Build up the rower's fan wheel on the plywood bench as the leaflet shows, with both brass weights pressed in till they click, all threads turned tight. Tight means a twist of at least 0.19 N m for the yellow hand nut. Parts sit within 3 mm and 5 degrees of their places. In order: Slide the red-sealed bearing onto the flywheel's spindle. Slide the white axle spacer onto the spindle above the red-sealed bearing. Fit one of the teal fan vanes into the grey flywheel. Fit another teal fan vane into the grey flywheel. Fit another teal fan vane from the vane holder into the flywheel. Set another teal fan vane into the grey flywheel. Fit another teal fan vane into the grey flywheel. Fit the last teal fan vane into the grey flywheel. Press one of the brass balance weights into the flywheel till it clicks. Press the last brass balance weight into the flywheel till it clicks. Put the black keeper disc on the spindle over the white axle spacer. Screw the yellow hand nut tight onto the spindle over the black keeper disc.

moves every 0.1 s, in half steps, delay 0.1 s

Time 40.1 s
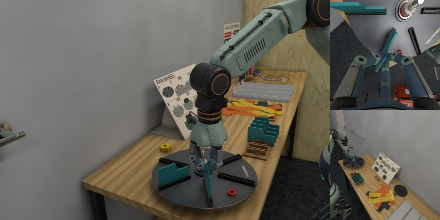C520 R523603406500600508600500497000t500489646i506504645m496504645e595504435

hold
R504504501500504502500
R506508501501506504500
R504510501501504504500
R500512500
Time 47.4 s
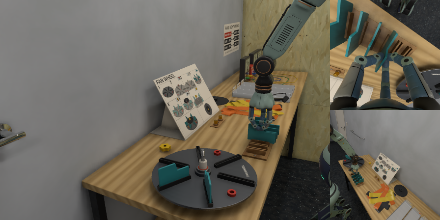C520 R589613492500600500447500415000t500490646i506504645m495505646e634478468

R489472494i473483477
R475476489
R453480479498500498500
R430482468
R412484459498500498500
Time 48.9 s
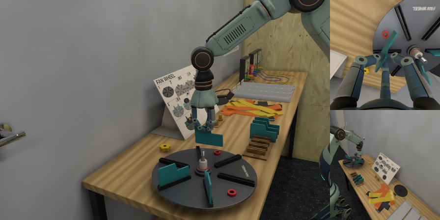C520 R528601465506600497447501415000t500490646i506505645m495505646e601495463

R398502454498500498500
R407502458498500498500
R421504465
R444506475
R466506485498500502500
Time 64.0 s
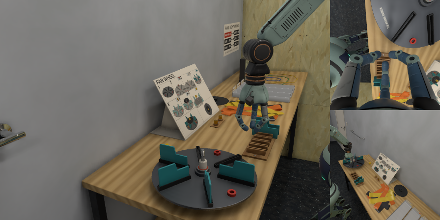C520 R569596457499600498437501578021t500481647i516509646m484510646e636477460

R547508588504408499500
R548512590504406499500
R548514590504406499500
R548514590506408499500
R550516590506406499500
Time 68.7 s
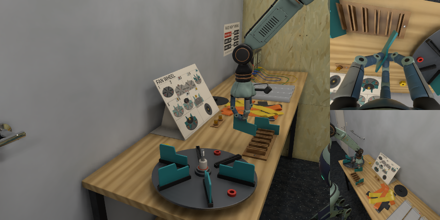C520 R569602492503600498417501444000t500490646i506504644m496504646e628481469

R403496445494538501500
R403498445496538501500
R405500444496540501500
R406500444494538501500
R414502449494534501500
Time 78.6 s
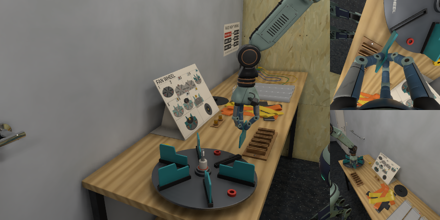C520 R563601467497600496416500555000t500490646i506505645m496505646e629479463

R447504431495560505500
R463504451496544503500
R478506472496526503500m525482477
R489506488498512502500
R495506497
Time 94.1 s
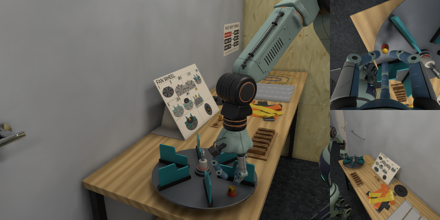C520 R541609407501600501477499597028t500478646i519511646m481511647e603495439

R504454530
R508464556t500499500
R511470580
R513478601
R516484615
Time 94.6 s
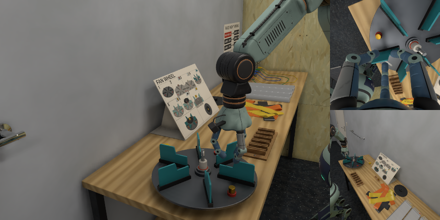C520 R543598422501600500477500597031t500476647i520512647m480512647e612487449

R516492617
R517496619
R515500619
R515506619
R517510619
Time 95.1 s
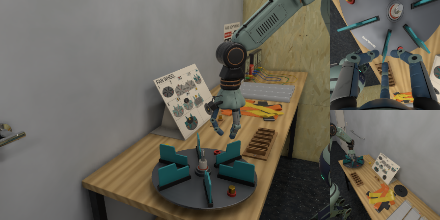C520 R548596454501600500478501597031t500476647i520512647m480512647e619483460

R517512619
R517514619
R515518621
R515520619
R515522619
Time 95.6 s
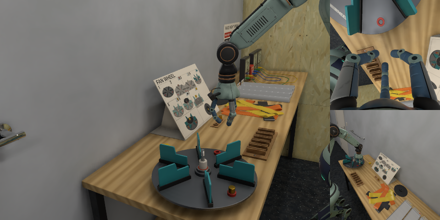C520 R552599483501600499478501597031t500476647i520512647m480512647e620484468

R515524619
R515524621502500502500
R515526621
R515528621
R515528619
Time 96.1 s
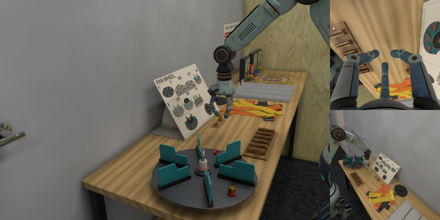C520 R557606516500600499478501597031t500476647i520512647m480512647e616489481

R515528621
R515528619
R515528618
R514528607
R511528592
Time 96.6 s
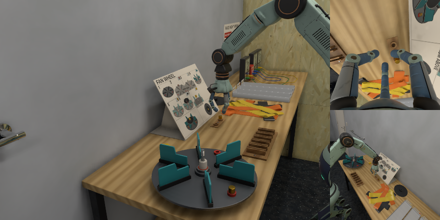C520 R562613549500600499478501597031t500476647i520512647m480512647e612499498

R508528566
R504526540
R502524518
R499520504
R500512498
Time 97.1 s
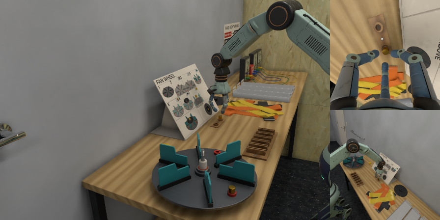C520 R564620564500600499478501597031t500476647i520512647m480512647e610508508

R500504498
R500502500
hold
hold
hold
R498510500t500502499i497498499m503498499
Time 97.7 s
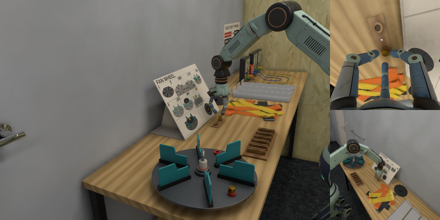C520 R564622564500600500478500597031t500476647i520512647m480512647e609509508

R498522502t500507497i491495496m509494496
R498526502t500504500i496498500m505497500
R500524500i498499501
R500514500t500501502i500500502m501500502
Rt500503501i497498501m503498501
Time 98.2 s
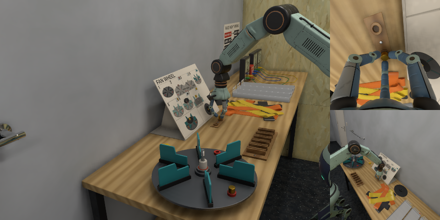C520 R564627565500600500478500597021t500480646i516509646m485509646e608511510

Rt500504500i496498500m505497500
Rt500505500i496497500m505497500
Rt500502499i498498499m503498498
Rt500511495i486492492m515491491
R500500498t500520489i475486482m526485481
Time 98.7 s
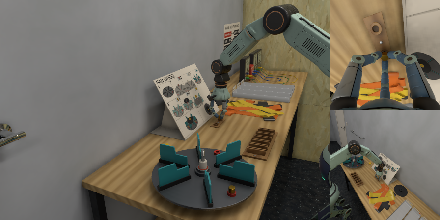C520 R564627565500600500478500597016t500483647i514508647m487507647e608512510

R500494500t500525485i470483476m531482475
R500486500
R500478500
R500472498t500518490i477486484m524486483
R498466488t500516491i479488486m521487485
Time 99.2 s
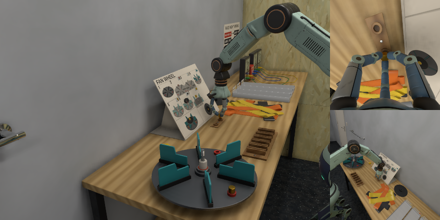C520 R564623565500600500478500597012t500485646i512507646m489507646e609509509

R494466473
R489466447
R484468424
R479472402t500518490i478487485m523486483
R477478390
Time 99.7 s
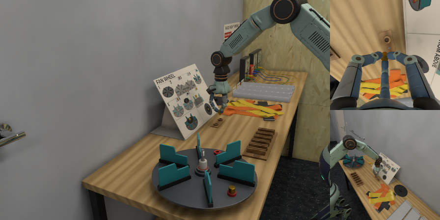C520 R561615551500600500478500597013t500485646i512507646m489506647e610502501

R476482386
R476486386t500520488i475485482m526485480
R476490386t500523486i473484479m528484477
R477494388t500524486i472483478m529483476
R477496388
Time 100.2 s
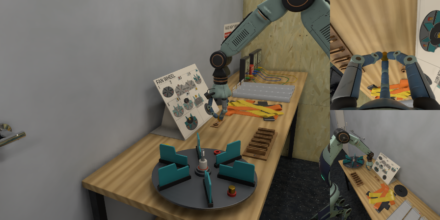C520 R554611520500600501478499597012t500485646i512507646m489507646e611493485

R477498388
R476502386
R476504386
R476504386
R475504389
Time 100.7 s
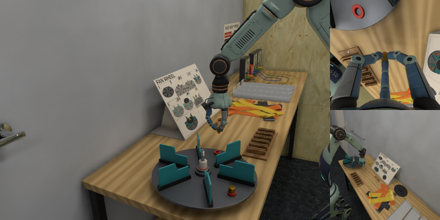C520 R547611489500600501478499597012t500485646i512507646m489507646e610490472

R479506400
R482508414496500501500
R488510441
R493510465
R497506484t500521488i474485481m526484480
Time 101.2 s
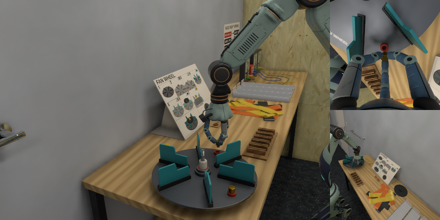C520 R542613466500600500478500597012t500485646i512507646m489507646e606491463

R499506494t500516491i480488486m521487485
hold
hold
Rt500517491
R500502500
hold
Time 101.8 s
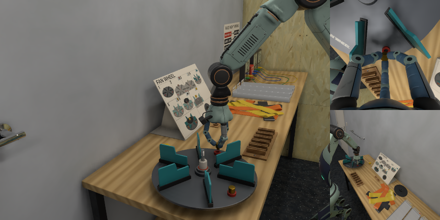C520 R542614465500600500478500597012t500484646i512507646m489506646e606492463

hold
hold
R497506505
R493514508
R495516505
R498512500
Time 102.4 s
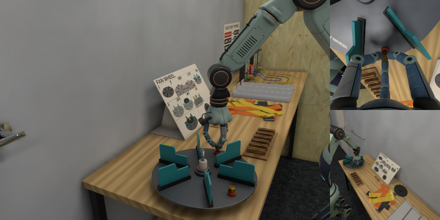C520 R541617466500600500478500597012t500484646i512507646m489506646e604493464

R502510500
R502510500
R500508500t500519490i478487485m522486484
Rt500517491i480488487m520486486
R500500500
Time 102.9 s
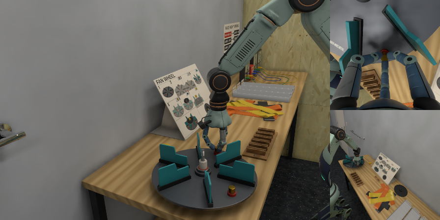C520 R541619466500600500478500597012t500484646i512507646m489506646e603494464

hold
hold
R500506500
R500512500
R500516500t500519490i479487486m522486484
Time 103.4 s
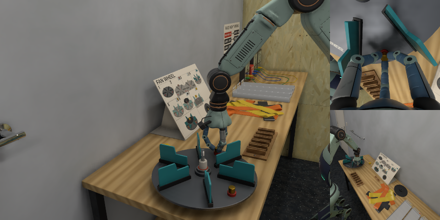C520 R541619466500600500478500597012t500484646i512507646m489506646e603494464

R500520500t500521488i476486483m525485481
Rt500523486i474484480m528483478
Rt500524486i472484478m530483476
R498510500t500523486
R500502500
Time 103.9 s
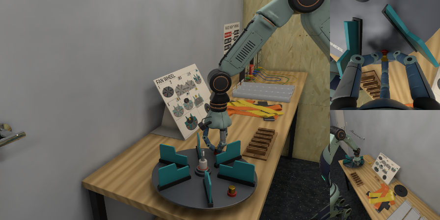C520 R541620466500600499478500597012t500485645i511507645m489506646e602494464

R500498500502500500500
R498494500
Rt500518490i478487484m524486483
R498494500t500519490i477486484m524486482
Rt500521488i474485481m527484479
Rt500524486i472483478m530483476
Rt500518490i478487484m524487483
R500496500t500506497i492495496m509495495
Rt500499500i501501500m499501500
R500498500t500497500i503502500m497502500
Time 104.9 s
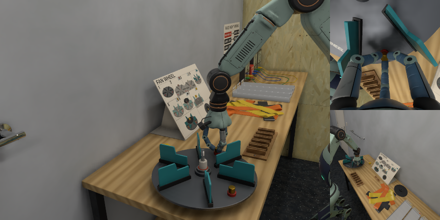C520 R541619466500600500478500597013t500484646i512507646m488506646e603494463

R500498500t500496500i504502500m496502500
R500488500
R500476500t500495500i505503500m494503500
R500468500t500484500i514508500m485509500
R502464500t500486501i514508501
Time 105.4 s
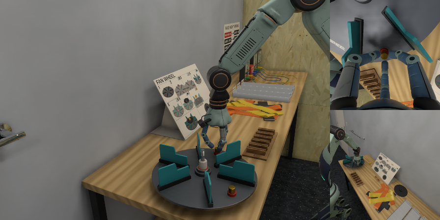C520 R541616466500600500478500597023t500479646i516510646m484509647e604493463

R502464500
R500466502
R503472514t500499500
R506480529
R510492557
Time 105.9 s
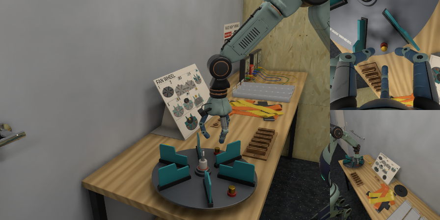C520 R542607468500600500477500597054t500465647i530517647m470517647e610489464

R515504583
R519520602
R521530608
R517534592
R512534569
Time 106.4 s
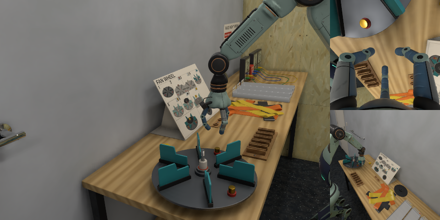C520 R546610489500600499478501597054t500465647i530517647m470517647e610490472

R506526540
R503514516
R501506504
hold
hold
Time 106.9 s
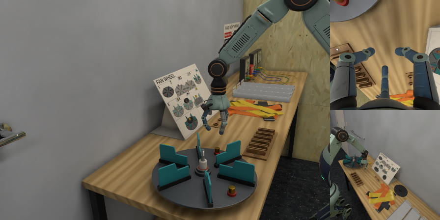C520 R548615499500600500478500597054t500465647i530517647m470517647e608493477

R500500500
B501497500
B502491500
B504485500
B506480500
B507476500
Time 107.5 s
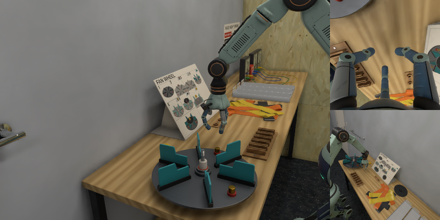C520 R549615503500600500478500597054t500465647i530517647m470517647e608493480

B508471500
B509468500
B510466500
B511465500
B510465499
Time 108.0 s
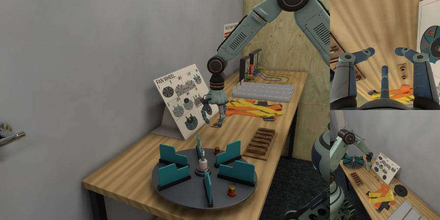C520 R550615520500600500478500597054t500465647i530517647m470517647e610493497

B510466499
B509468500
B508472500
B507476500
B506480500
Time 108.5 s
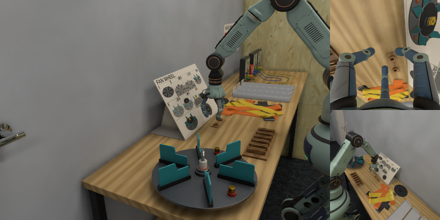C520 R552615539500600500478500597054t500465647i530517647m470517647e612493515

B504485500
B503491500
hold
hold
hold
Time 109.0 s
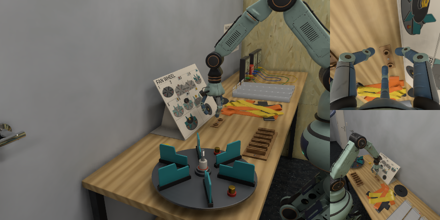C520 R553615546500600500478500597054t500465647i530517647m470517647e612493523

hold
hold
R508496509
R520492518
R538486537
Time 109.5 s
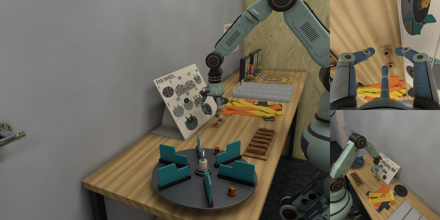C520 R553615546500600500478500597054t500465647i530517647m470517647e613492523

R555482556
R565478574
R569476586
R567476592
R562476597
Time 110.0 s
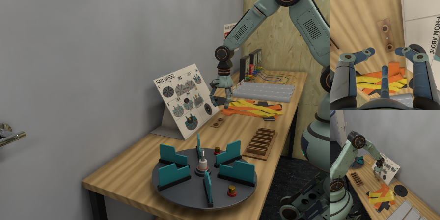C520 R568610563499600500478500597054t500465647i530517647m470517647e622488527

R550476602
R543478605502500498500
R531480610
R524484612
R511490612
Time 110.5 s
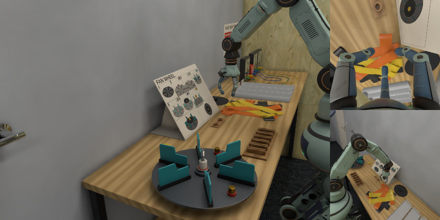C520 R582603591499600499478501597054t500465647i530517647m470517647e627489537

R502496614
R491504614
R483510614
R475522612
R467534607
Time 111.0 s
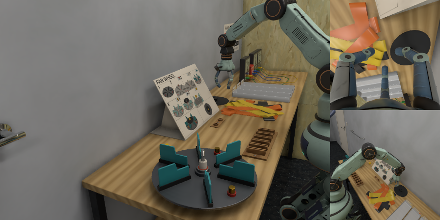C520 R582603622500600499478501597054t500465647i530517647m470517647e623502555

R465548595
R466560581
R473566555
R482560532
R489544515
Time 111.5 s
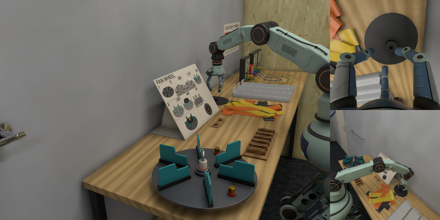C520 R574618647500600499478501597054t500465647i530517647m470517647e616534575

R495528503
R498514500
hold
hold
hold
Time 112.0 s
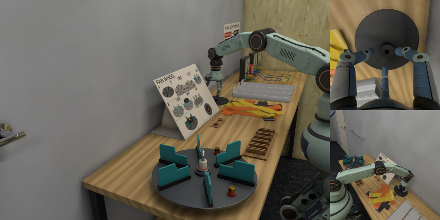C520 R573624648500600500478500597054t500465647i530517647m470517647e616536576

hold
R494510499
R487518499t500501500i498499500m501499500
R488522501t500505498i494496498m506497498
R494522501t500505500i495497500m504498500
R498522500t500505500i496497500m504498500
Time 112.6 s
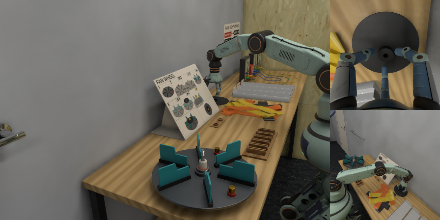C520 R571627648500600500478500597051t500466646i528517647m471517646e615539576

R500516500t500503501i497498501m503498501
R500508500t500504500i496498500m504498500
Rt500505500i495498500m504498500
Rt500505500i495497500m501500500
Rt500501499i498499499m502499499
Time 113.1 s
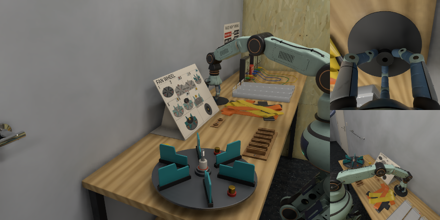C520 R571630648500600500478500597038t500474647i523513647m476514647e614541577

Rt500510496i486492493m514492494
Rt500519491i475486485m525485486
Rt500518492i477487487m524486488
Ri477487487
R500496500t500518492i477487487m524487488
R500488500i476486487
R500478500t500519492i475486486m525486487
